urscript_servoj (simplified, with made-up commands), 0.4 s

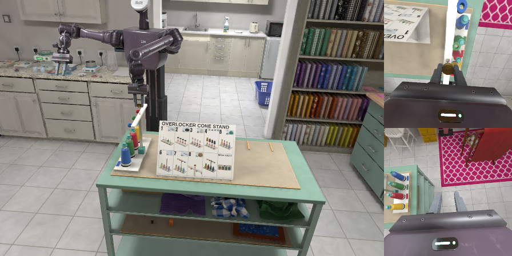R joints 112 65 -98 101 -67 -2 -68, 605 -299 1272, 56 14 -82, 26 -97 1, 30. L joints 115 26 -130 72 -70 30 -32, 598 236 1155, 0 0 -100, 26 -97 0, 27. Torso joints 901. Base. Camera 1942 1007 1808, -84 -28 -46, -33 94 4
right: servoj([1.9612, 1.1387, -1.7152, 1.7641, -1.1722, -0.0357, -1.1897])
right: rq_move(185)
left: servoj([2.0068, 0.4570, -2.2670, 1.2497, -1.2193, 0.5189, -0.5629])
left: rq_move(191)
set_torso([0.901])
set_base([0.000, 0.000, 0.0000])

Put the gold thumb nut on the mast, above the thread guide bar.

left: servoj([1.9848, 0.4576, -2.2666, 1.2446, -1.2031, 0.5075, -0.5595])
left: rq_move(205)
set_base([0.000, 0.000, -0.0003])
